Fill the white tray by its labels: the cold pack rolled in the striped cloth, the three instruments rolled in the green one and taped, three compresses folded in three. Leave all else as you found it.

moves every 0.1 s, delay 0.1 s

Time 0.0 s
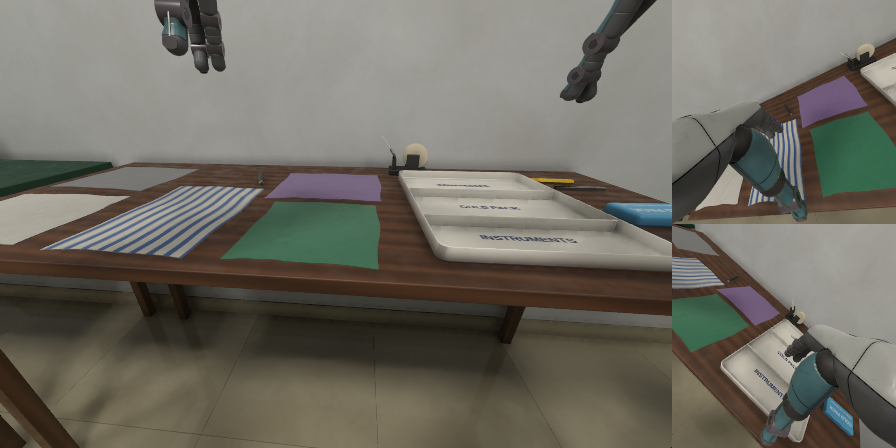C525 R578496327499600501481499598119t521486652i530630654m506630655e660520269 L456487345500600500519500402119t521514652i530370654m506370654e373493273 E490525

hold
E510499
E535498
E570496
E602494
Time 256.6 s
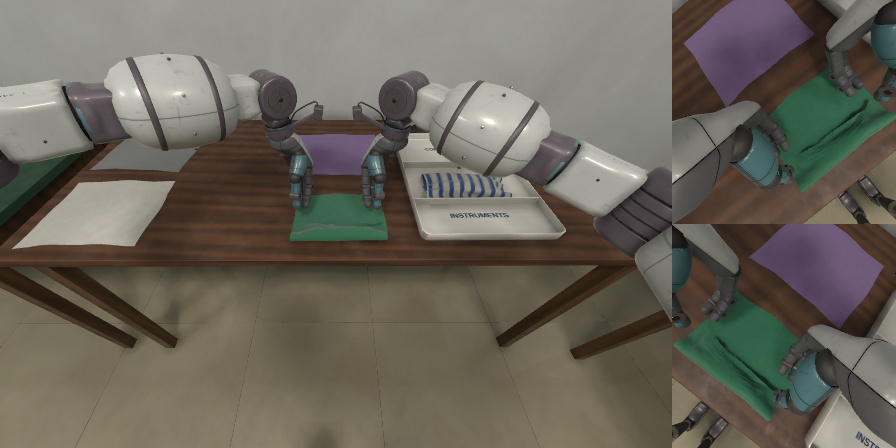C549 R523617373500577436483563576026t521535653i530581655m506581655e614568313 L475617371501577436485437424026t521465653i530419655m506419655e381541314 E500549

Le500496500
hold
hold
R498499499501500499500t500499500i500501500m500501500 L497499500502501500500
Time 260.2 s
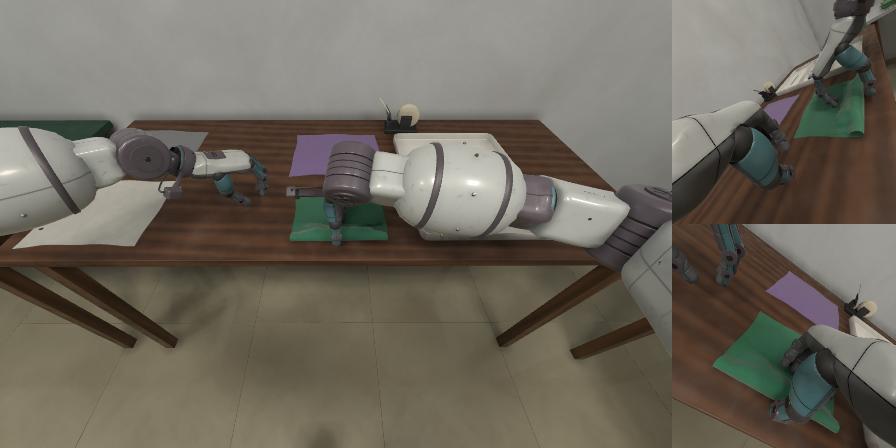C549 R499626359500599488499512599065t521515653i530601655m506601655e612574312 L444616376520596517427526437026t521465653i530419655m506419655e340548268 E500549

R500500500498500500500t501506500i500497500m500498500
R500500500497500500500t500503500m500497500
Rt500502500i500498500m500499500
R500501500498500500500t500505499i500496499m500497499
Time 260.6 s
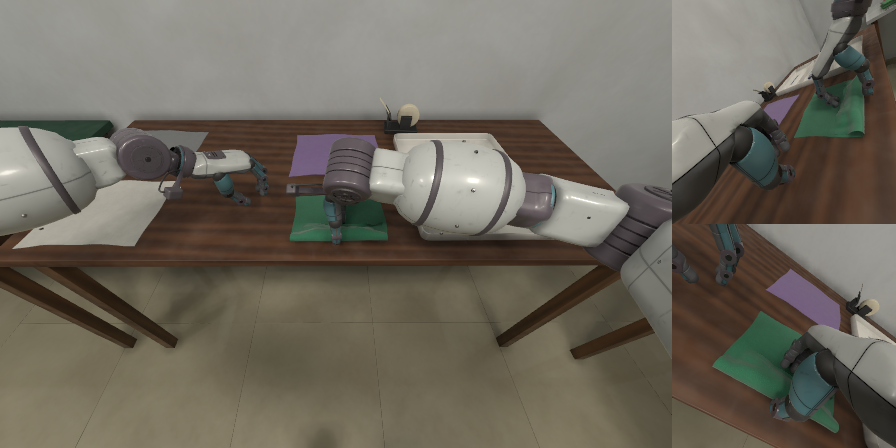C549 R499626359500599485499515599059t522519653i530598655m506599655e611574312 L444616376520596517427526437026t521465653i530419655m506419655e340548268 E500549

R500501500498500500500t500502500i500497500m500497500
R500501499498500500500t500503500i500495500m500495500
R500500499498500500500t500503500i500496500m500495500
R500500499498500500500i500495500m500495500
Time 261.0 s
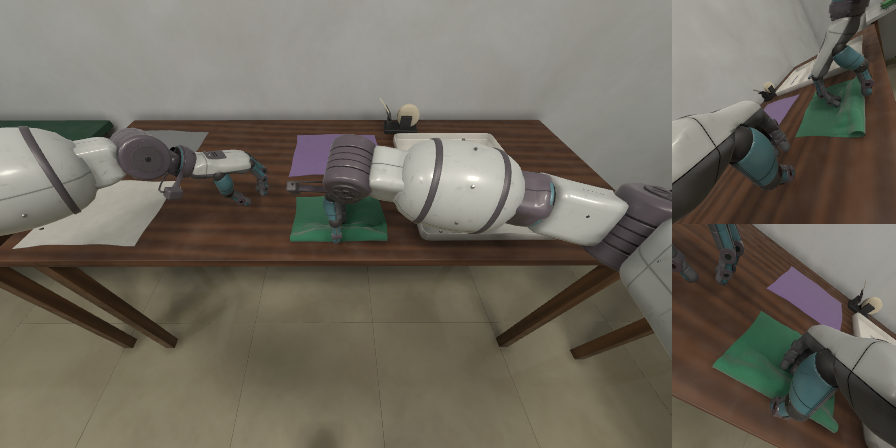C549 R499626358500599483499517599052t522522653i530594654m506595655e611574312 L444616376520597517427526437026t521465653i530419655m506419655e340548268 E500549

R500500500497500500500i500499500m500499500
Rt500499500m500499500
R500500500498500500500t500503500i500497500m500496500
R500500500497500500500t500504500i500496500m500495500
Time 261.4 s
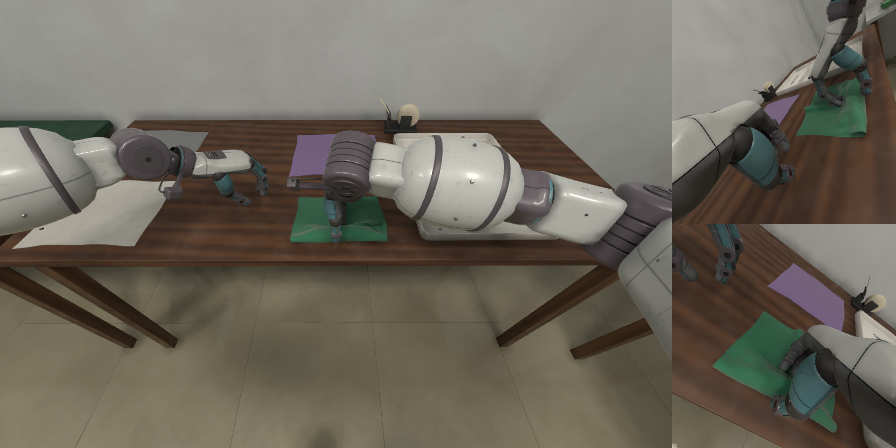C549 R499626358500598480499520598047t522525653i530592654m506592654e611574312 L444616376520597517427526437026t521465653i530419655m506419655e340548268 E500549

R500500500497500500500m500495500
R500500500497500500500t499504500i500496500m500496500
R500500500497500500500t499503500i500496500
Rt500502500i500499500m500499500
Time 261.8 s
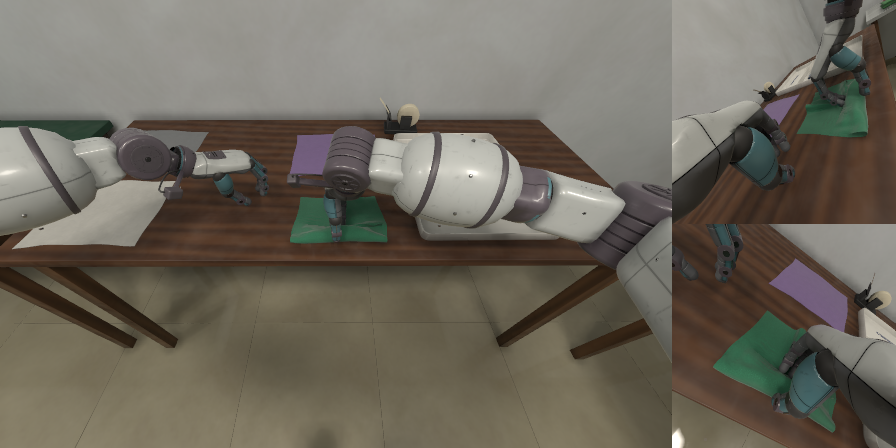C549 R499626358500597477499523597038t522529653i530587654m506587654e610574313 L444616376520597517427526437026t521465653i530419655m506419655e340548268 E500549

R500500500499500500500t501506499i500497499m500497499
Rt501509498i500495499m500496499
hold
Ri500496500
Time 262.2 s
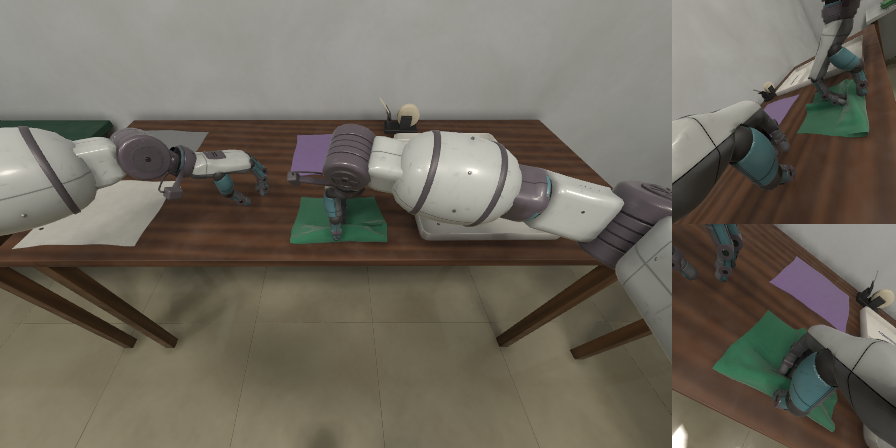C549 R499626358500597475499525597026t522536652i530582653m506583654e610574313 L444616376520597517427526437026t521465653i530419655m506419655e340548268 E500549

Rm500498500
Rt500500501i500499500
Rt499498501i500501500
hold
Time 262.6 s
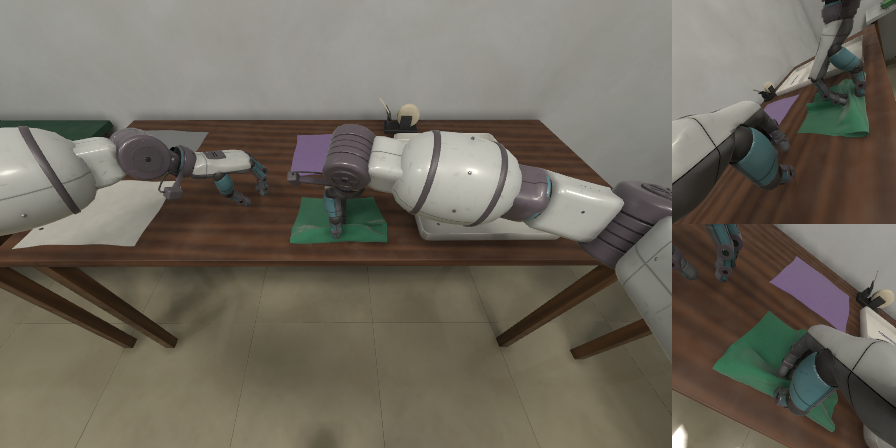C549 R499626358500597475499525597022t522538652i530580654m506581654e610574313 L444616376520597517427526437026t521465653i530419655m506419655e340548268 E500549

Rt499498501
Ri500501501
Rt500498501
Rt500499500
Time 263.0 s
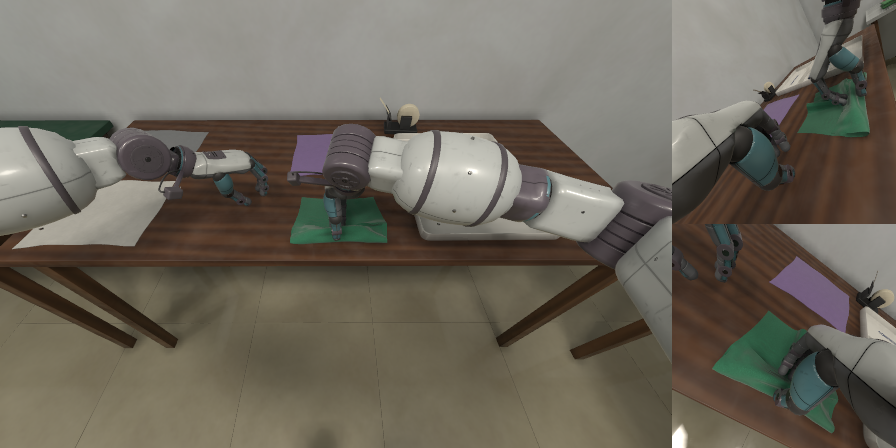C549 R499626358500597475499525597025t521536653i530582654m506581654e610574313 L444616376520597517427526437026t521465653i530419655m506419655e340548268 E500549

Ri500499500
Rm500499501
hold
R500500502499500500500
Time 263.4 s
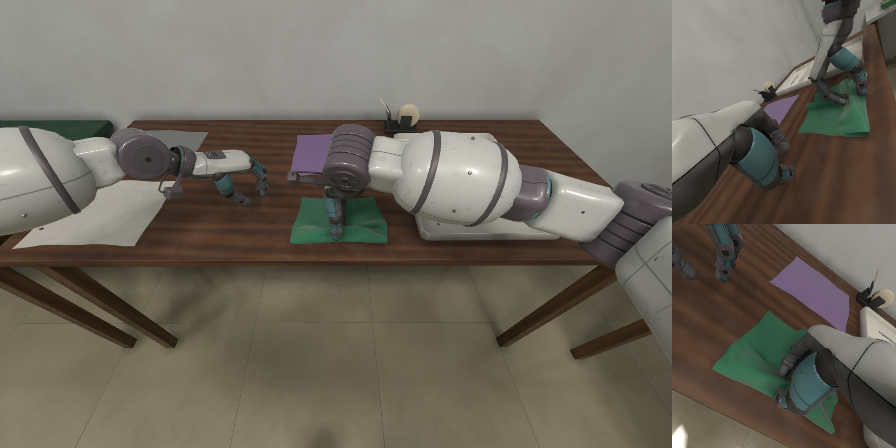C549 R499626358500597475499525597026t521535653i530581655m506581654e610574313 L444616376520597517427526437026t521465653i530419655m506419655e340548268 E500549

R500500505496500500500t500498500i500502500m500502500
R500500507495500500500t500497500i500503500m500504500
R500500508495500500500t500496500i500505500m500506500
R500499508496500500500t500498500i500502500m500503500
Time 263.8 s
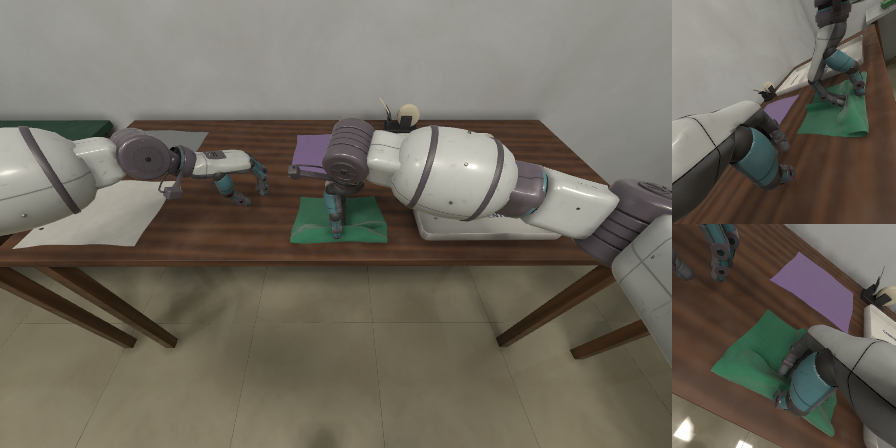C549 R499626359500595470499530595030t521532653i530583654m506583655e609574313 L444616376520597517427526437026t521465653i530419655m506419655e340548268 E500549

R500499507t500498500i500504500m500503499
R500500507499500500500
R500500507499500500500i500502500m500501500
R500499507
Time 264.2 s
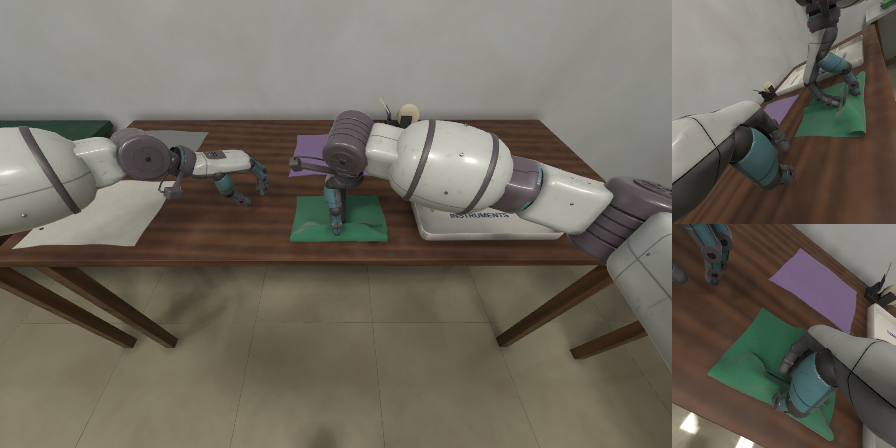C549 R499626362500594466499534594036t521530653i530586654m506586654e607573315 L444616376520597517427526437026t521465653i530419655m506419655e340548268 E500549

R499499506
R500499506501500500500e499496502
R500499506e500496502
R501499506502500500500i500499500e500497501
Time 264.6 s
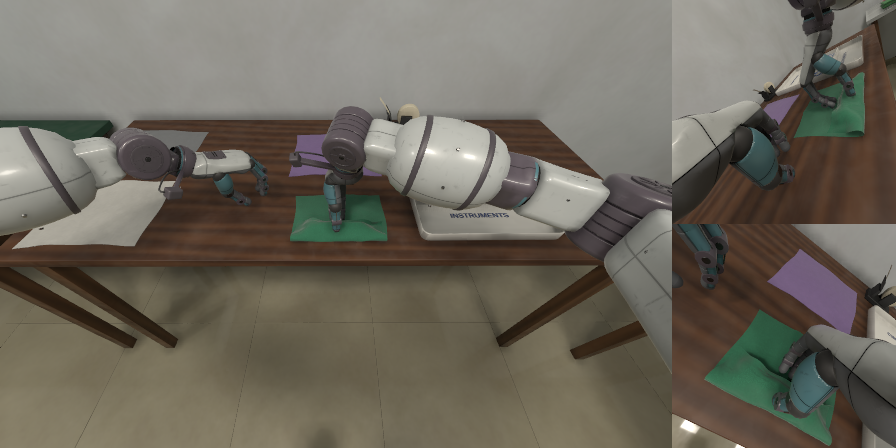C549 R499625365500594466499534594037t521530653i530587654m506586654e606573315 L444616376520597517427526437026t521465653i530419655m506419655e340548268 E500549

R500500506502500500500
R500500505
hold
hold
